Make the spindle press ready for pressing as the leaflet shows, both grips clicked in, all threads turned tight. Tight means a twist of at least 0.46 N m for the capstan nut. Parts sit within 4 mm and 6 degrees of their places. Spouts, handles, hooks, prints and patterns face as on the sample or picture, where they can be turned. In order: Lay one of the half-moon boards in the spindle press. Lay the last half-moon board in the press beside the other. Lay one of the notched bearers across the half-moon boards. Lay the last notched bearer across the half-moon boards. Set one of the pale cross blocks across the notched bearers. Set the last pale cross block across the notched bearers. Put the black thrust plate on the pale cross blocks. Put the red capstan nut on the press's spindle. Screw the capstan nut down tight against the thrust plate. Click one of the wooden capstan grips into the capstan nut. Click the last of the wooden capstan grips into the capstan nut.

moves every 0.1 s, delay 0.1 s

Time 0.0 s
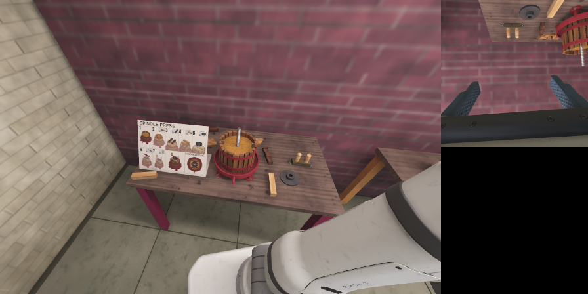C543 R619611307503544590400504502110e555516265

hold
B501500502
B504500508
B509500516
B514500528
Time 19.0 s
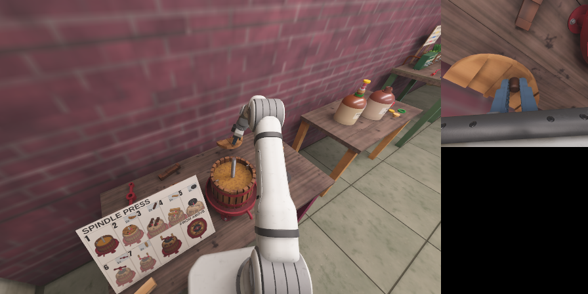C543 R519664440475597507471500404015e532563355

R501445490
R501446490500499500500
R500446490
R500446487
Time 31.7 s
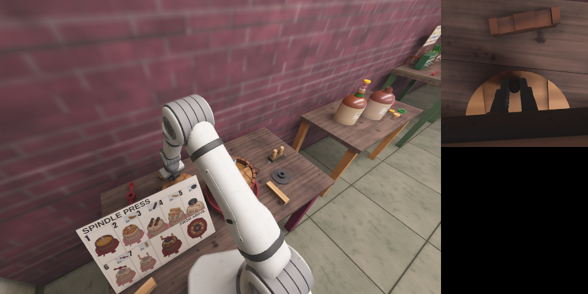C543 R437680385483597519575500566015e482549329

R510450514500503500500
R512450514500503499500
R515451513500503499500
R522455512500503500500
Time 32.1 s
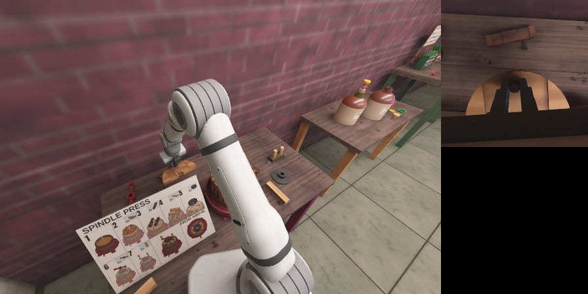C543 R442659391485597520578499563015e491539323

R530460509500503500500
R539468506500503500500
R545476503500503500500
R549485500500503499500
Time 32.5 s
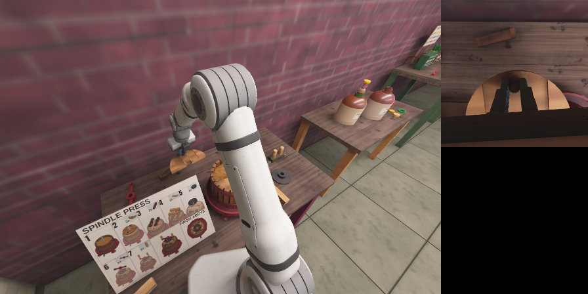C543 R457645394485597520580500559015e502531318

R551492497500503499500
R552497496500503500500
R553499496500503500500
R553500495500503500500
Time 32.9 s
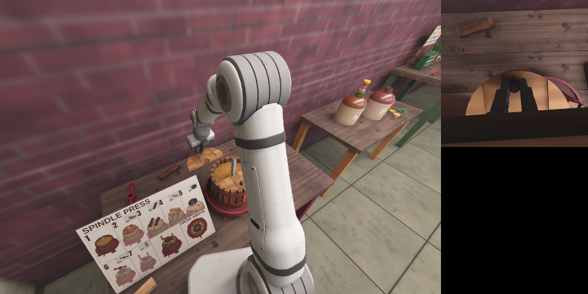C543 R479643393486597521583500556015e513526314

R551500495500503499500
R548500495
R541501496499502500500
R526506497
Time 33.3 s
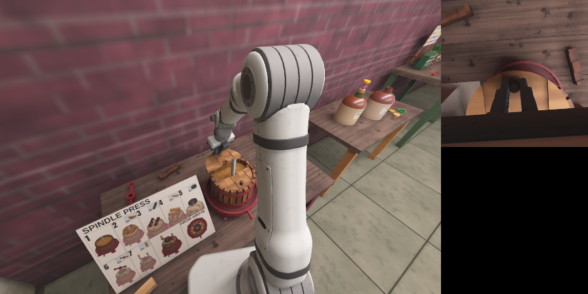C543 R499643391486597521585500553015e521523311

R512509499500501499500
R503507500
hold
hold
